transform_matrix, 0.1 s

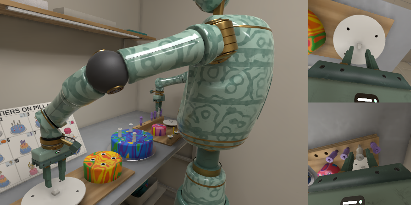R 375 -601 916, 0 0 -100, -27 -96 0, 36. L 487 365 895, 0 0 -100, 27 96 0, 36. Base. Camera 55 821 1292, 24 -95 -21, -97 -26 6
right matrix: 0.962 -0.271 0.000 0.375 -0.271 -0.962 -0.002 -0.601 0.000 0.002 -1.000 0.916; gripper: 0.036
left matrix: -0.963 0.270 -0.001 0.487 0.270 0.963 0.004 0.365 0.002 0.003 -1.000 0.895; gripper: 0.036
base: 0.000 0.000 0.000

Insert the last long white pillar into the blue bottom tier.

right matrix: 0.962 -0.272 0.002 0.375 -0.272 -0.962 -0.003 -0.601 0.002 0.002 -1.000 0.916
